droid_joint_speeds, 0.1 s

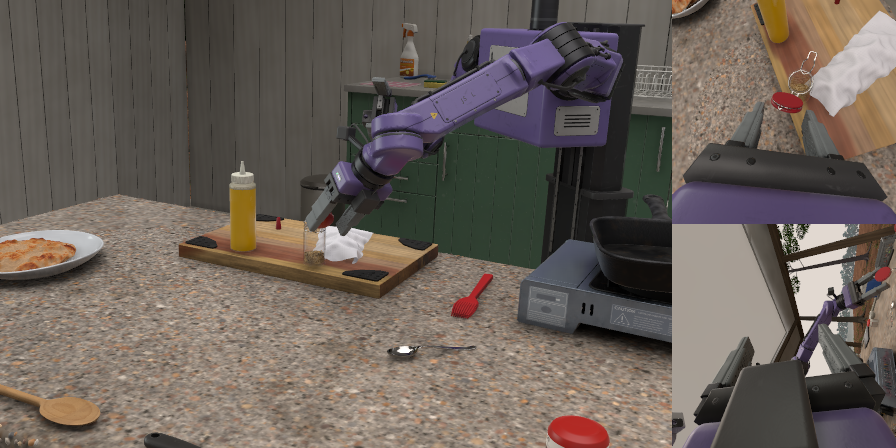R joints 19 34 132 119 31 -17 -74, 460 38 278, 45 77 46, 23 40 -89, 94. L joints 109 47 33 55 7 -61 89, 662 404 121, 38 -50 -78, -92 -30 -26, 54. Torso joints 705. Camera 991 1612 470, -26 -93 -27, -96 27 2

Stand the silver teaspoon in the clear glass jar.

[0.00, 0.00, 0.00, 0.00, 0.00, 0.00, 0.00, 0.00, 0.15, 0.08, -0.06, 0.09, -0.04, -0.06, 0.05, 0.43, 0.000]
